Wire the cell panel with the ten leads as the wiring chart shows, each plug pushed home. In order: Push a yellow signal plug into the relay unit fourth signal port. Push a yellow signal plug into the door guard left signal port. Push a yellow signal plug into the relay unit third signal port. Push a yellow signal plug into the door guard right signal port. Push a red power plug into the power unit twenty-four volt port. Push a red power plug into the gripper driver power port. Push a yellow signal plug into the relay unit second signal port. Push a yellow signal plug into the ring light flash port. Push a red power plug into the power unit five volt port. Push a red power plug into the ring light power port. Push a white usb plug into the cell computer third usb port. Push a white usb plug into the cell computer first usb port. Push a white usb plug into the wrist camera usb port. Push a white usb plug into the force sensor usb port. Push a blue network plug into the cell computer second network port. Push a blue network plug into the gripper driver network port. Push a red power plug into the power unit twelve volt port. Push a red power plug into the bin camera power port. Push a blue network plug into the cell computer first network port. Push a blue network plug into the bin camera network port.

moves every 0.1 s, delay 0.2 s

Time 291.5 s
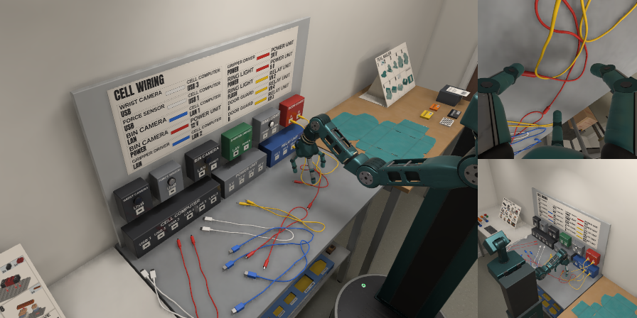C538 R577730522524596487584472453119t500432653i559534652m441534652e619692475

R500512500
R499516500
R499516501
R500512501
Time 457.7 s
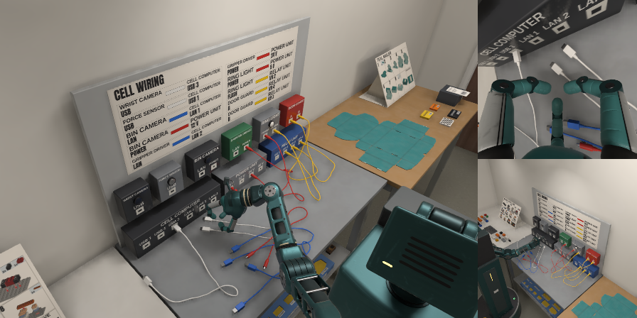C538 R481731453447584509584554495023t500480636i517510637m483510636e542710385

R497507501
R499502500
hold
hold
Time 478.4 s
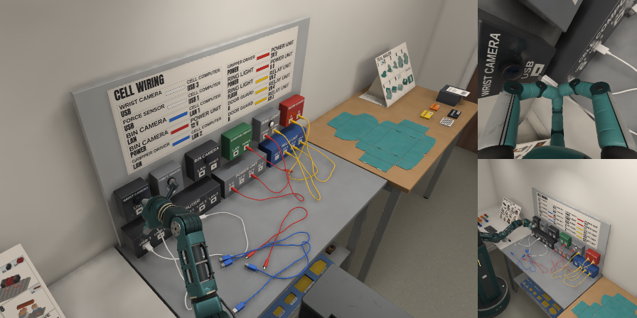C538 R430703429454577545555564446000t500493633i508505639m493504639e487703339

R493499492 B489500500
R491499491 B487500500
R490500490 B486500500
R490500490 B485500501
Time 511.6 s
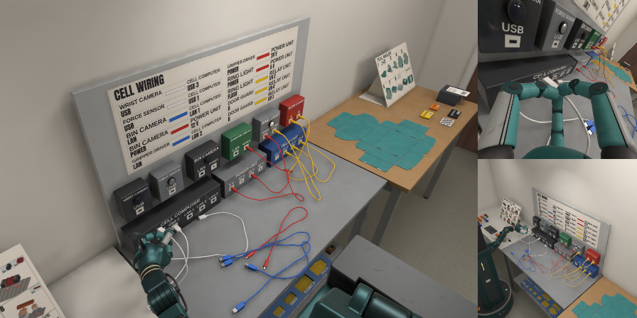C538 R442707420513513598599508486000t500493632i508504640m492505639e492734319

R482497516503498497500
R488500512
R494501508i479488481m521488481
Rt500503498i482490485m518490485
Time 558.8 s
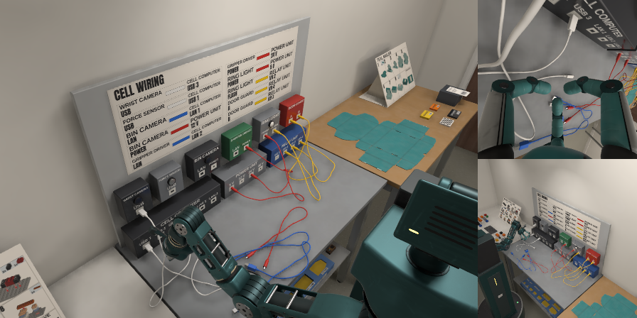C538 R462723419509582557576457548023t500480636i517510636m483510636e512712367

R505504503524473490500
R504504503525475485500
R503503502524476482500
R502502502524478479500
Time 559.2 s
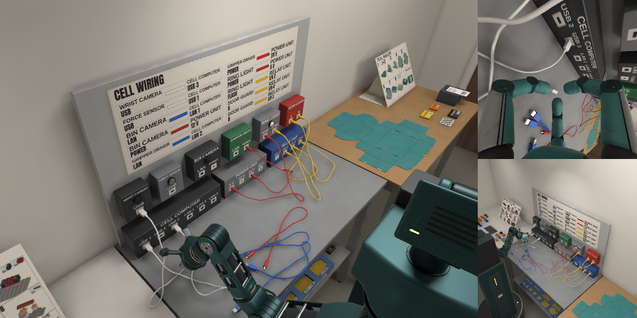C538 R464724422480560578549438561023t500480636i517510636m483510636e522727361

R502502503522480476500
R502502502521480474500
R502502502519481472500
R502501502517482470500
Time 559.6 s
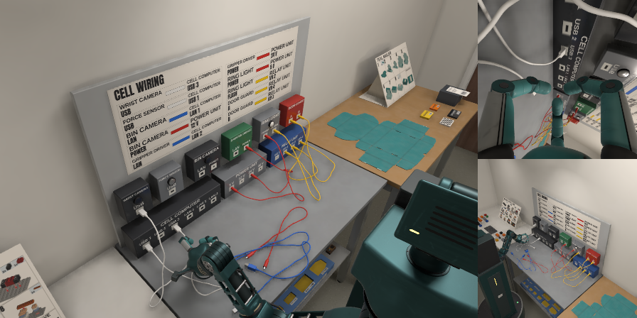C538 R465725423466538586507410543023t500480636i517510636m483510636e526733356

R502501502515483468500
R502501502513484467500
R501500502510485466500
R501500501508485465500
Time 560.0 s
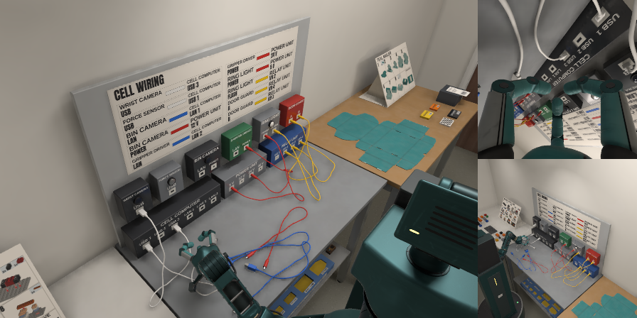C538 R466725424456532584458410512023t500480636i517510636m483510636e527734353

R501500502506486464500
R500501503503488464500
R500500502499489463500
R500500502497490463500
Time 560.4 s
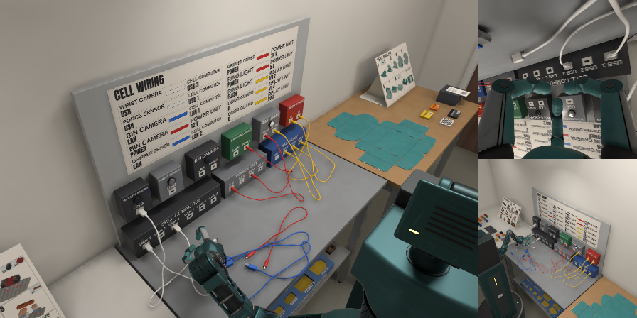C538 R467726425457544579419443487023t500480636i517510636m483510636e523732353

R500501503494491463500
R500501504491492463500
R500501504488493464500
R500502504487495467500
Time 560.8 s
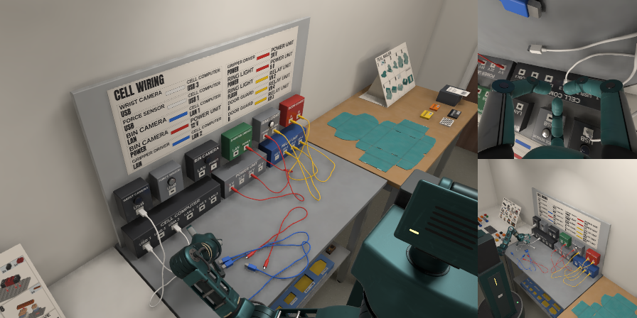C538 R467727426476565572404494473023t500480636i517510636m483510636e514723355

R500502503488498474500
R501502503490499482500
R501502502491500486500
R500502503491501487500
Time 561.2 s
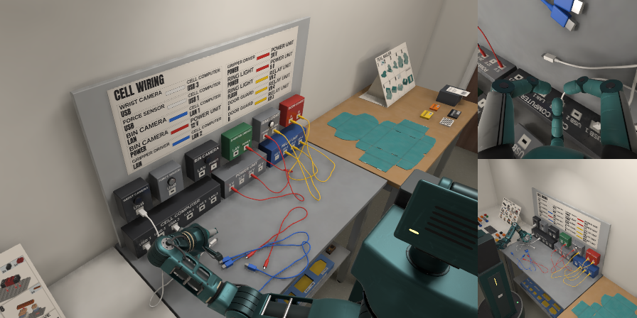C538 R468728427508581558413534464023t500480636i517510636m483510636e505708359

R501502503490497486500
R502504504488486483500
R504508506488478482500
R507514508491480487500
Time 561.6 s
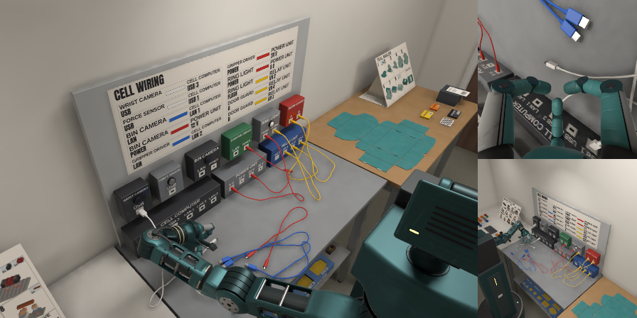C538 R469729428526584547423547457023t500480636i517510636m483510636e499693363

R508518509494486492500
R506516508
R504512505
hold
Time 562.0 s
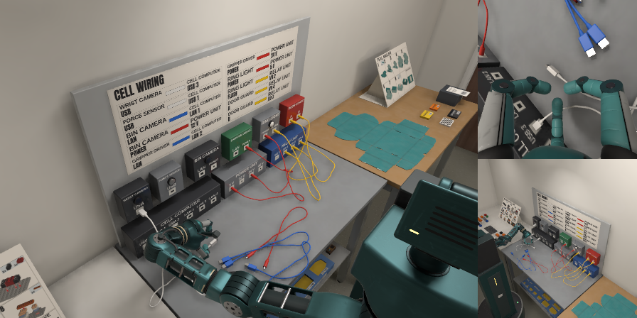C538 R472734431531585543449553432023t500480636i517510636m483510636e503700364

hold
R500500500500499500500
hold
R500500500500500500500
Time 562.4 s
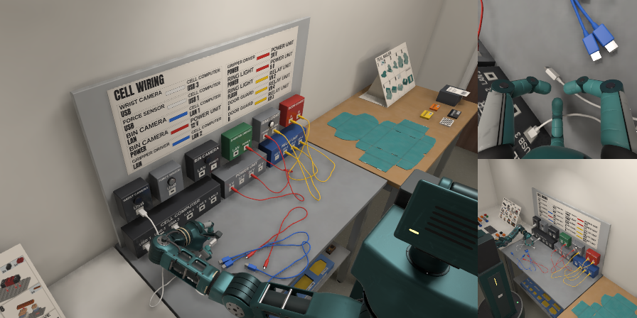C538 R473737433531585543450553431023t500480636i517510636m483510636e504702364

hold
hold
hold
R503503503
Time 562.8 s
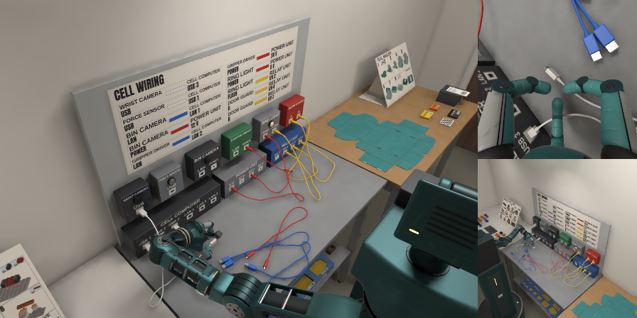C538 R473737433531585543451553431023t500480636i517510636m483510636e504702364

R506507507
R507510509500501500500
R507512509
R505513507
R503513504
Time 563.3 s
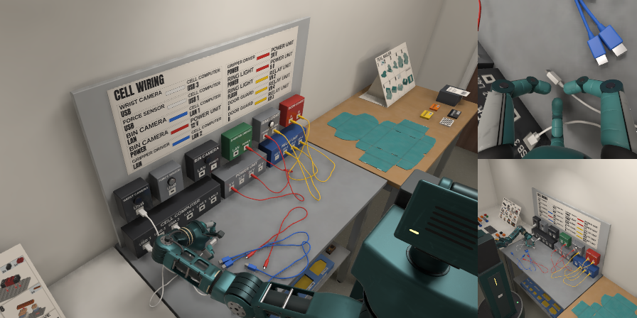C538 R475740435531585543451553431023t500480636i517510636m483510636e505703365

R501509501
R501506500
hold
R500503500
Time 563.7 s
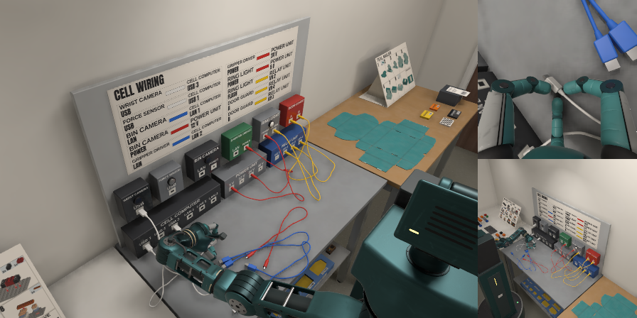C538 R476745437531585543450553431023t500480636i517510636m483510636e506703366

Ri498499501m502499501
Ri496498501m504498501
hold
Ri495497500m505497500
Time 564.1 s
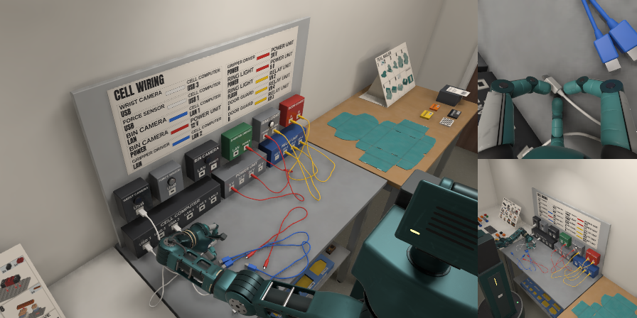C538 R476745437531585543450553431023t500480636i517510636m483510636e506703366

Rt500500501i495497500m505497500
Ri495497500m505497500
Ri499500500m505497500
Ri500500499m505497499
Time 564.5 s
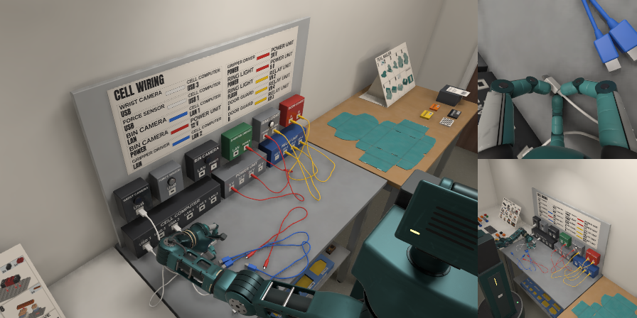C538 R476745437531585543450553431015t500480636i512507637m488507637e506703366

Ri498499499m501499499
Rt500504499i493496496m505497496
hold
hold
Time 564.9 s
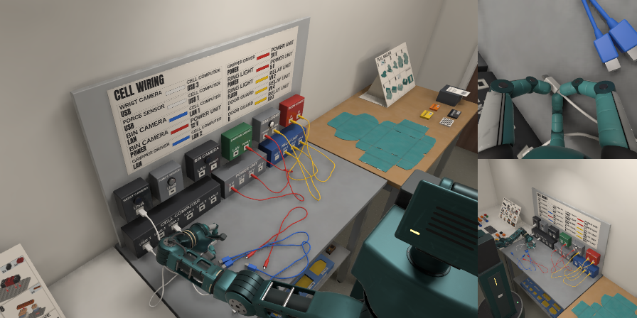C538 R476745437531585543450553432012t500480636i511507637m492505637e506703366

R501502500t500504499m505497496
R501499500
R500494500
R500488500t500503499i493496495m506496495
R500484500t500503499i492495495m507496495
